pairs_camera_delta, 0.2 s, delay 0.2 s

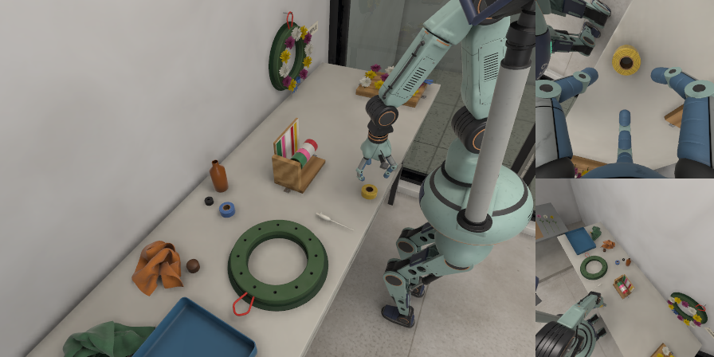R 358 -25 1193, 11 67 73, -89 -26 38, 75, tips 0 -46 146, 39 22 146, -39 23 146. Base. Camera 1805, -9 -71 -69

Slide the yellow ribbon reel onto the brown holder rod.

position x=+4 y=+28 z=+22 rotation rx=+1.4 ry=+1.3 rz=-0.8 thumb thumb_x=+0 thumb_y=+0 thumb_z=+0 index index_x=+0 index_y=+0 index_z=+0 middle middle_x=+0 middle_y=+0 middle_z=+0
